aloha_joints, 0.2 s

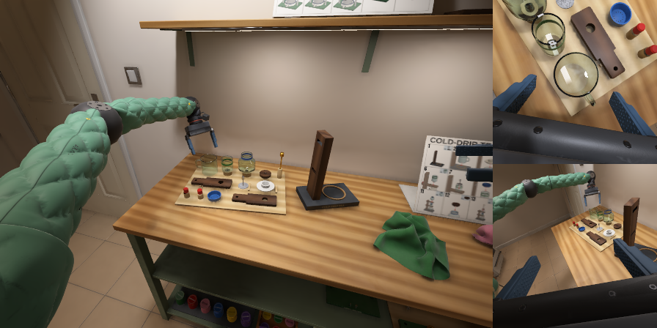R joints 32 51 -1 129 -68 69 -17, 599 -246 400, 24 93 -28, 96 -26 -7, 110. L joints 97 40 -119 42 -45 94 -125, 955 519 129, -25 -40 -88, -84 54 0, 110. Torso joints 598. Camera 148 29 600, 81 28 -52, 32 -95 0
[1.701, 0.689, -2.069, 0.741, -0.784, 1.643, -2.186, 1.00, 0.556, 0.893, -0.012, 2.247, -1.190, 1.202, -0.292, 1.00, 0.598]

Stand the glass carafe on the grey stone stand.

[1.697, 0.704, -2.092, 0.797, -0.774, 1.587, -2.175, 1.00, 0.556, 0.893, -0.012, 2.247, -1.190, 1.202, -0.293, 1.00, 0.598]
